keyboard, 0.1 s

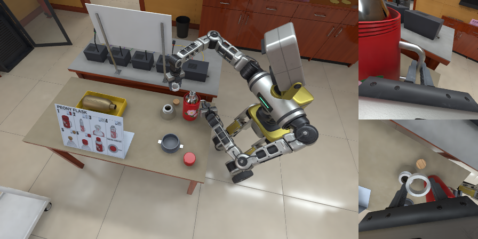R -8 866 801, 0 100 0, 89 0 45, 56. L 198 979 745, -17 34 92, 98 0 18, 12. Base. Camera 1089, 2 85 53, 100 -2 0

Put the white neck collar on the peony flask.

R> d15 r15 s11 q1 x14 L> x12
